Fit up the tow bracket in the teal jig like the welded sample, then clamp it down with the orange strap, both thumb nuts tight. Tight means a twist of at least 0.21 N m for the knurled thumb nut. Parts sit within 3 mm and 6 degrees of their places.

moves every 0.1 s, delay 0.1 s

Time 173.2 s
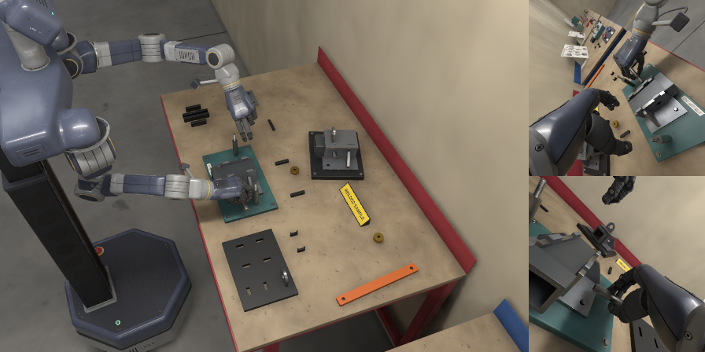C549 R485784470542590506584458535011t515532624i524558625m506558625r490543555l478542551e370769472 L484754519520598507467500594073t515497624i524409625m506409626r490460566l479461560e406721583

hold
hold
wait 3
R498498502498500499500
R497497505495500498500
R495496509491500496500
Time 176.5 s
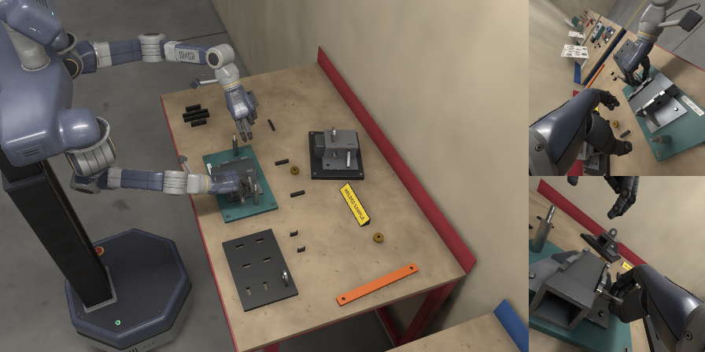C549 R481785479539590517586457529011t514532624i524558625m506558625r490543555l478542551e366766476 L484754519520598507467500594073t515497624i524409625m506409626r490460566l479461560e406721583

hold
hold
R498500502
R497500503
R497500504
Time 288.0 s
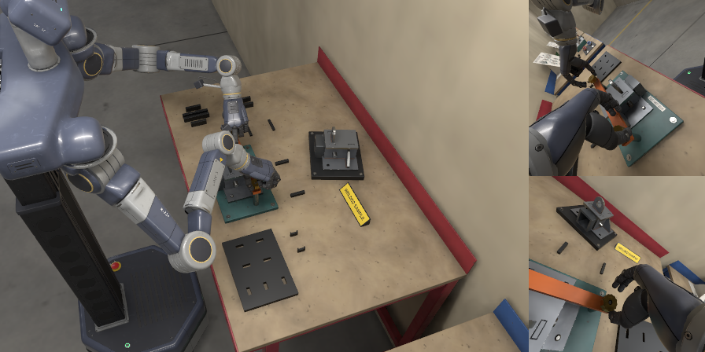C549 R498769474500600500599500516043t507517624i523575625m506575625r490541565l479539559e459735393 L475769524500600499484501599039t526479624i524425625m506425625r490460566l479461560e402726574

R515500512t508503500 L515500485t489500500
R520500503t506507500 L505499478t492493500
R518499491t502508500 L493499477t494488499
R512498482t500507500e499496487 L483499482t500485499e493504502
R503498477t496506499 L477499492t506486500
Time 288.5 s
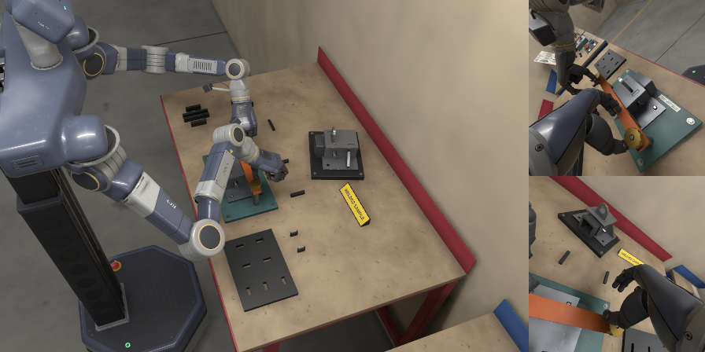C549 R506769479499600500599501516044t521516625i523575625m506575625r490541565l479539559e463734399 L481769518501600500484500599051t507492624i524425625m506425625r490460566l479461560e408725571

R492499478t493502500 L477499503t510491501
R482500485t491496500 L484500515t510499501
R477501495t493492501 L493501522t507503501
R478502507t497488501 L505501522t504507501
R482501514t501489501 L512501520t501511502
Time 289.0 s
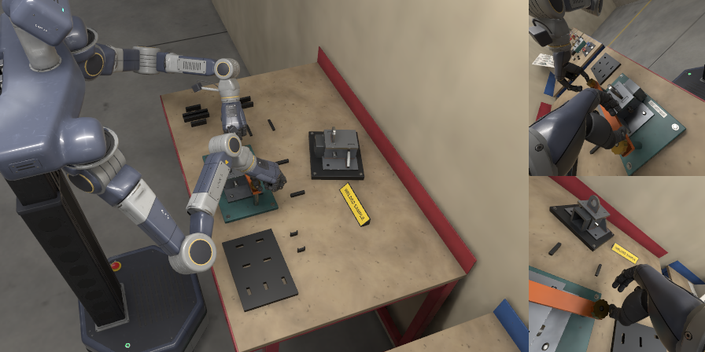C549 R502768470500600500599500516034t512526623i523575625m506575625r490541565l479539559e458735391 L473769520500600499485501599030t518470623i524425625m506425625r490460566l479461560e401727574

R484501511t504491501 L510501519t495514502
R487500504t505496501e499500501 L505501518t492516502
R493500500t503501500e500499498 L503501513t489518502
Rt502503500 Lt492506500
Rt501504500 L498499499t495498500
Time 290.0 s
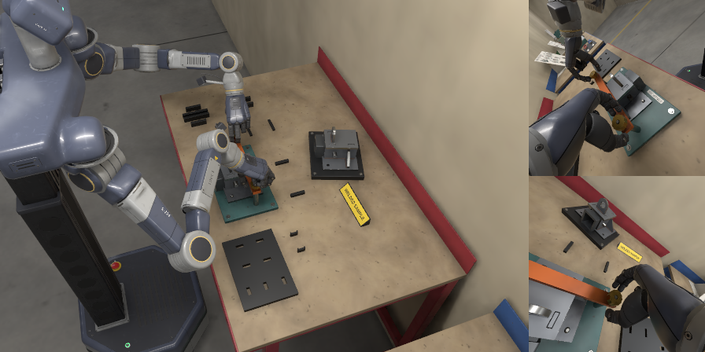C549 R495769474500600500599500516041t515518624i523575625m506575625r490541565l479539559e458737393 L476769528500600499484501599042t515482625i524425625m506425625r490460566l479461560e401726574

hold
R499500499 L499499498
hold
L499500499
L499500500
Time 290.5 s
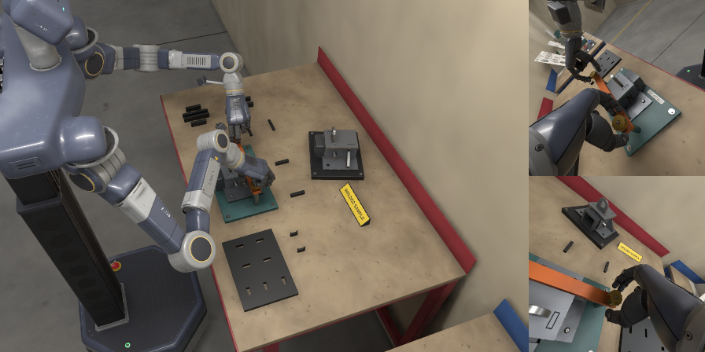C549 R495769474500600500599500516041t515519624i523575625m506575625r490541565l479539559e458737393 L476769528500600499484501599042t515482625i524425625m506425625r490460566l479461560e402726574

hold
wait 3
R505499500
R511499503
R511499510
R509499515
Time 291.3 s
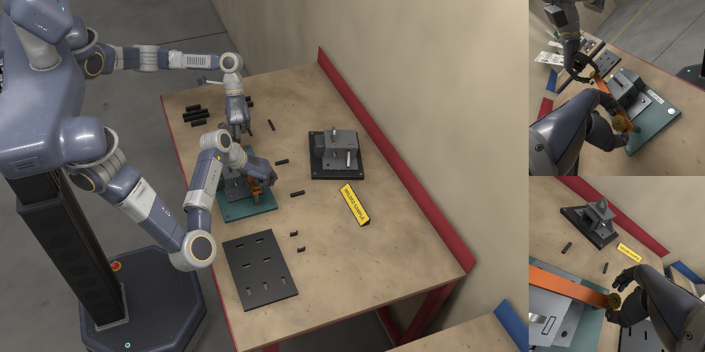C549 R497769474499600500599501516043t514517625i523575625m506575625r490541565l479539559e459736394 L476769528500600499484501599042t515482625i524425625m506425625r490460566l479461560e402726574

R514499512t502506500
R520500505t502509499
R521500494t500511499
R516500484t497510499e500495489
R505499478t495507499
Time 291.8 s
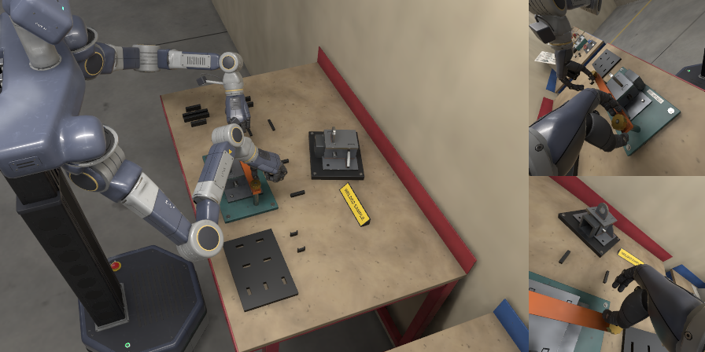C549 R505769479499600500599501516043t520517624i523575625m506575625r490541565l479539559e463734399 L476769528500600499484501599042t515482625i524425625m506425625r490460566l479461560e402726574

R494500478t493502500
R484500485t495497500
R478500494t497494501
R479500506t499493501
R484500515t501492501
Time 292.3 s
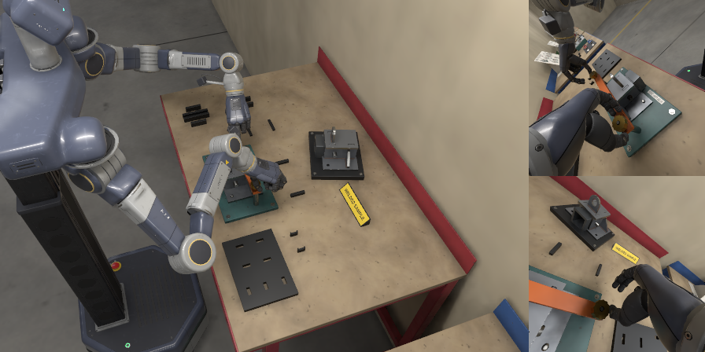C549 R502769470500600500599500516035t512525623i523575625m506575625r490541565l479539559e458736391 L476769528500600500484500599042t515482625i524425625m506425625r490460566l479461560e402726574

R493500521t505493501
R503499522t509497501e513494518
R514499515t511503501e513492513
R521500506t509508500e509493506
R521500495t504510500
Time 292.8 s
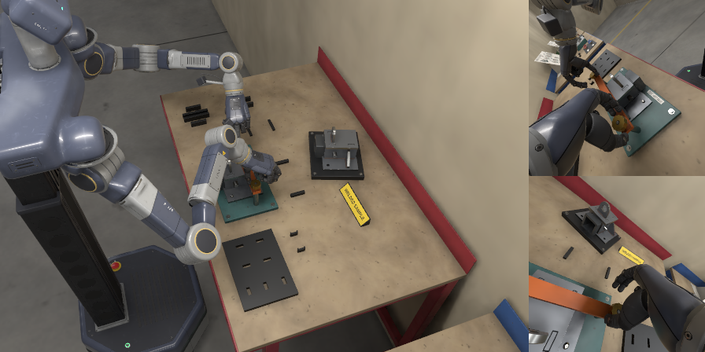C549 R501769479499600499599501517051t515509625i523575625m506575625r490541565l479539559e462735398 L476769528500600499484501599042t515482625i524425625m506425625r490460566l479461560e402726574

R516499485t500511499
R505499479t496507499
R494499478
R484500484t492498500
R478501493t492492501
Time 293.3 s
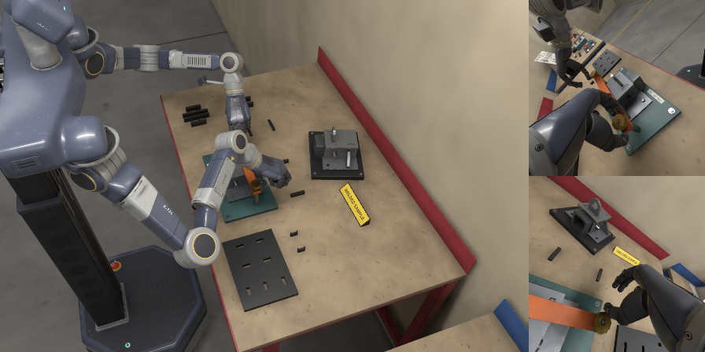C549 R507769473500600500599500516032t521528623i523575625m506575625r490541565l479539559e460735393 L476769528500600499484501599042t515482625i524425625m506425625r490460566l479461560e401726574

R478501505t495488502e499503502
R480501514t499486502
R483500512t504488502
R485499506t507493501
R491499500t504499501
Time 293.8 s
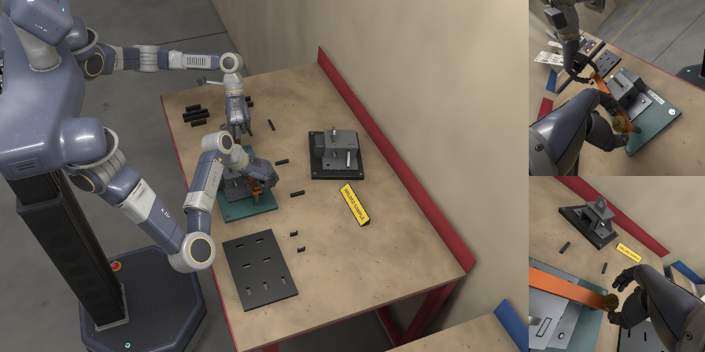C549 R497769474500600500599500516044t511516624i523575625m506575625r490541565l479539559e458737394 L476769528500600500484501599042t515482625i524425625m506425625r490460566l479461560e402726574

Rt502503500
Rt501504500
hold
Rt500502500
hold
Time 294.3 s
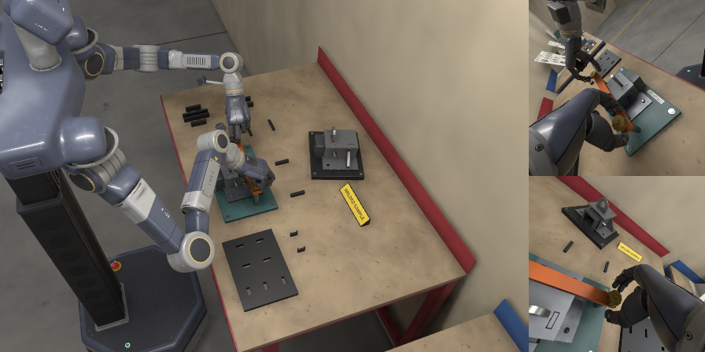C549 R495769474500600500599500516042t515518625i523575625m506575625r490541565l479539559e457738394 L476769528500600499484501599042t515482625i524425625m506425625r490460566l479461560e402726574

hold
hold
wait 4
R499500500500478500500e498491480 L499500500500478500500e483505504
R499500500500456500500 L499500500501456500500
R499499498501451500500e499473461 L498498499500451500500
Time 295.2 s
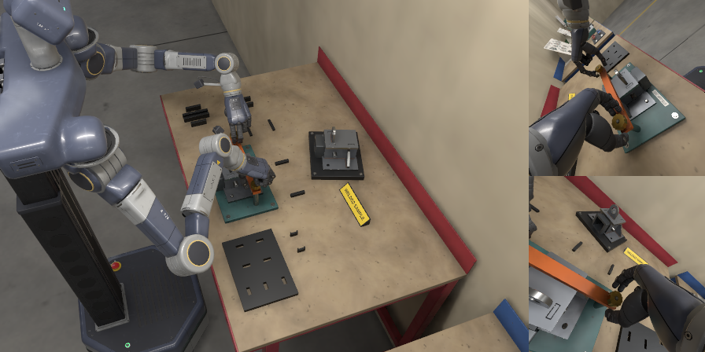C549 R495769474499600499592501539042t515518625i523575625m506575625r490541565l479539559e457736390 L476770528500600500461500592042t515482625i524425625m506425625r490460566l479461560e398727575

R498499498501451500500 L499498498499452500500
R499499499501453500500 L500499499500454500500
R501499500501456501500 L500500499500456500500
R501499500501457500500 L500500500500457499500
R500498500501457500500 L499499500500457500500
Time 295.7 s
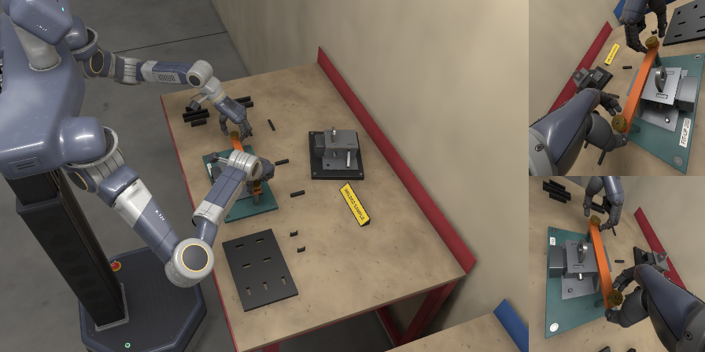C549 R495769474499600498528502596042t515518625i523575625m506575625r490541565l479539559e461720376 L476769528500600500404500528042t515482625i524425625m506425625r490460566l479461560e384737571

R500498500501457500500 L498499499500462500500
R499499500501454500500 L499500500501477500500
R499500500501451500500
R499500501500449501500e526488543
R499499501500454500500t500506500i500495500m500495500 Lt500495500i500505500m500505500
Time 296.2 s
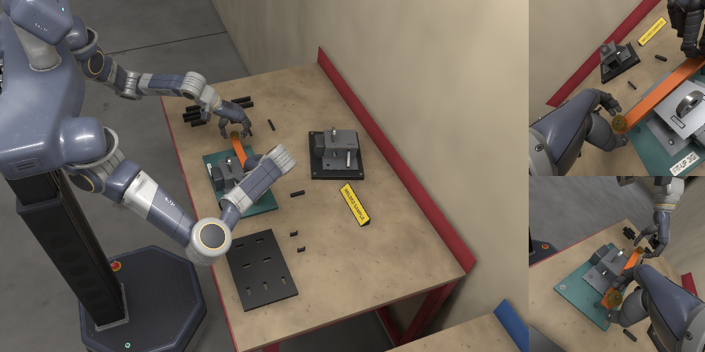C549 R495769473500600500443500582042t515518625i523575625m506575625r490541565l479539559e470716388 L476769528501600500401500484042t515482625i524425625m506425625r490460566l479461560e386745562

R499498501501473500500
R498499499500491500500t500506500i500495500m500495500 L498499499t500494500i500505500
R499499498t500505500i500495500m500495500 Lt500495500i500505500m500505500
Rt500501500i500495500m500495500 Lt500495500i500505500
Ri500495500m500495500 Lt500495500i500505500m500504500
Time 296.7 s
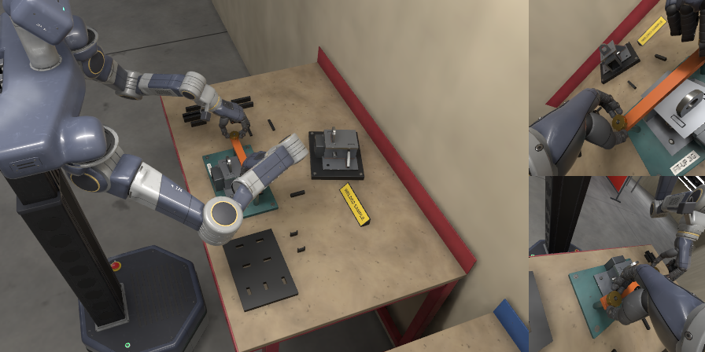C549 R495769474500600500418500558028t515525625i523568625m506568625r490541565l479539559e476713399 L476769528500600500401500484028t515475625i524432625m506432625r490460566l479461560e386745562

Ri500495500m500499500 Lt500499500i500501500m501500500
Rt501510498i500497499m500497499 Lt501485496i499506498m500506498r500500499l500500499
Rt502524493i499491497m499491496r500500498l500500498 Lt503472490i498512496m500512495r500500497l500500497
Rt504533488i498487495m499486494r500500497 Lt504465485i498517494m499516493l501500497
R499500500500504500500i498486495m499486494l501500497 L499499500500504500500r500500497
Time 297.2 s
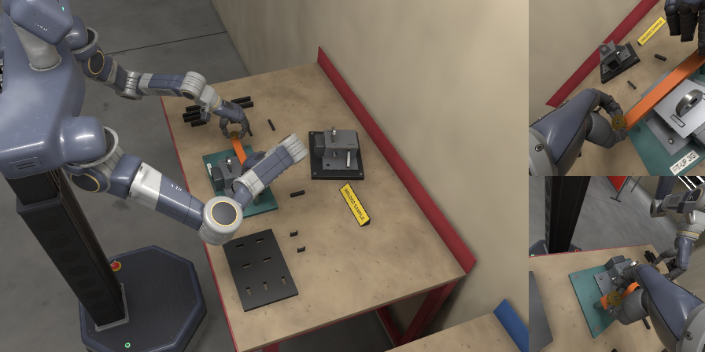C549 R495769474500600500418500558023t514527624i524565625m506566625r490541564l479539558e476713399 L476769528500600500401500484023t516472624i524434625m506434625r490460564l478461558e386745562

R499500500500519500500t504531488i498485495m500485494r500500497e493504483 L499499500500519500500t503466485i497517494m499517493r500500497l501499498
R498500500500534500500t504534486i497484494m500484493r500500497l501501498 L500500500500534500500t502467486l500500498
R498500500500540500500i497483494m499483493l500500498e482509467 L500500500500540500500r500500497l500500498
R499499500500537500500t505534486r500500497l500500498 L499499500499537499500t497467486m500515494r500500497l500500498
R499499500500522500500l500500498 L499499499499522499500
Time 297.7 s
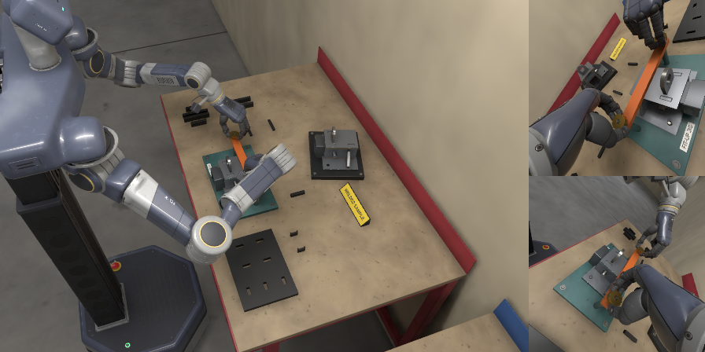C549 R495769474499600500457500590022t513528624i524565625m506565625r490540560l479540555e471716388 L476769528500600501406499533021t522471624i523434625m505436624r491460560l479460555e384738570

L499499498t494467486i499518494m501512495r499499498l500499498
Rr500501498l500501498
L499499498499501500500t492467486l500499498
Lr500499499
Rr499501499l500501499
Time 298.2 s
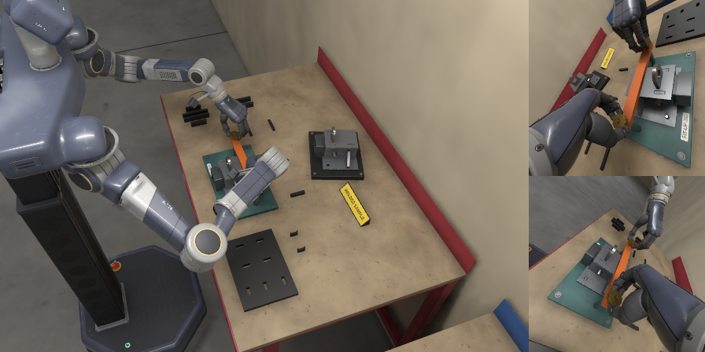C549 R495769474499600500469500595022t514527624i524564625m505565625r490541557l479541552e468717384 L476769528500600500410500544021t522471624i524434625m505437624r490459557l478459552e384735572

R499499500500504500500 L499499497500504500500t491467485r500499499l500499499
R499500500500519499500 L498499497500519500500
R499500500500533499500r500501499e487501482 L498499497500529500500t490467485r500498499e513483511
R500499499500539500500 L499499497500520500500
R500499499500537500500 L498499497500508500500
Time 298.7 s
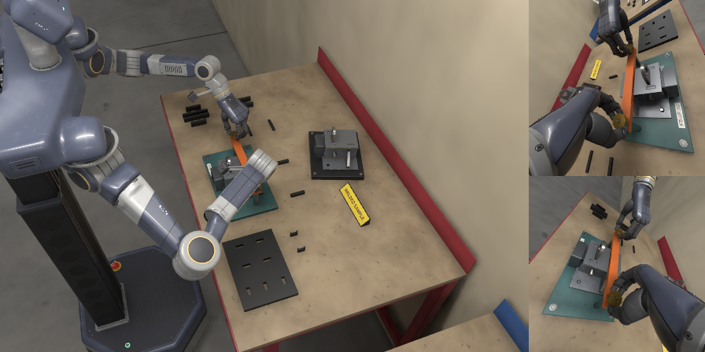C549 R495769474500600499503501600022t513527624i524564625m505565625r490542556l478542551e464717379 L476769529500600500425500566021t520471624i524434625m505437624r490457556l478458551e387732575

R499499499500522500500 L498499497
R500499499500508500500 Lt490467486
Rt508535485
Lt489467486
R500500499500503500500 L498499497500504500500
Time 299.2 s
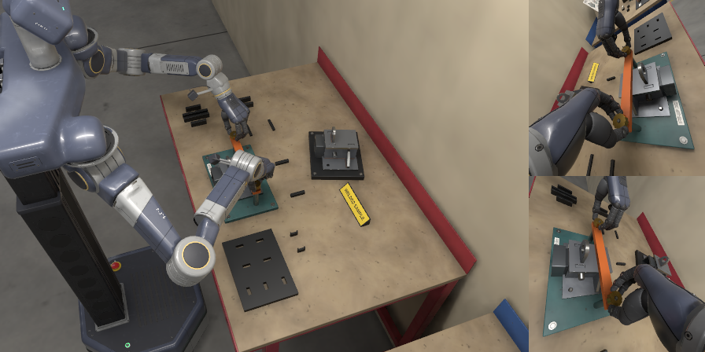C549 R495769474500600500530501595022t513527624i524564625m505565625r490543556l478542551e462718376 L476769529500600500427500568021t519472624i524434625m505437624r490457556l478458551e388731576

R499500499500517500500 L498500497500517500500
R499500499500531500500 L498500497500530500500t489467485
R499500499500538500500 L498499497500524500500
R500499499500539500500e497523518 Lt501473488i497520493
R500499498500527499500 Lt517483494i497519494m500511495
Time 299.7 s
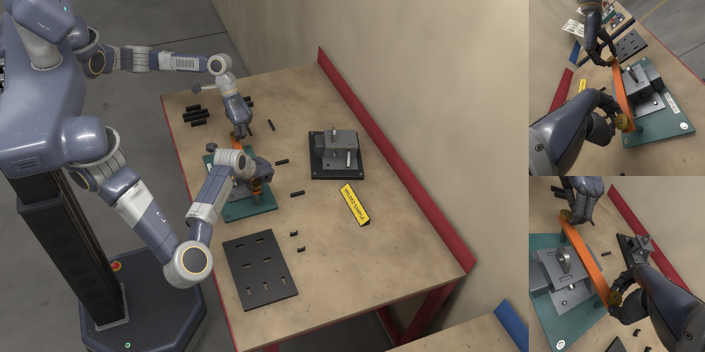C549 R495769474499600500570500572022t512527624i524564625m505565625r490543556l478542551e459724377 L478770528501600499450501587000t501449615i524437624m506443623r490457556l478458551e393728576

R500499498499511499500 Lt515491498
Rt510535486i497483494 Li498516495
Lt514490497i498517494m498513494
R499499499499502500500 Lt514489496i498518494m498514494
R499499500499515500500 Li498518493
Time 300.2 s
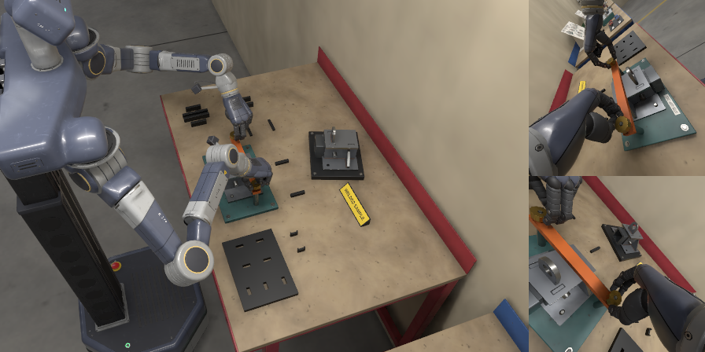C549 R495769474500600500581500559021t512528624i525565625m505564625r490543556l478542551e458728381 L478769527502600499451502587000t503446615i523440625m506442624r490457556l478458551e394728576

R499499500499529500500 Lt514487495i497519493m499515493
R498499500500523500500t511534486i496482493 Lm499516493
Rt514534486m501485493 Li497519492m499516492
R499499500499502499500 Lt514486494i498520492
Li497521492m497517492
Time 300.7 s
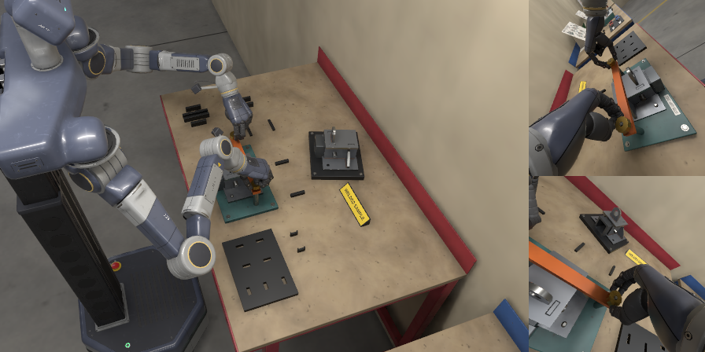C549 R495769474500600501594500534021t510528624i525564625m506564625r490543556l478542551e458733387 L478769527502600499451502587000t504446616i523440626m509442625r490457556l478458551e394728576

R498499500
R498499500499502500500t513535485 Lt513486493m497518491
R498499500499515500500e506503515 Li499520492
R498499500500529500500 Lt515485493
R498499500500523500500t514535485i495482493
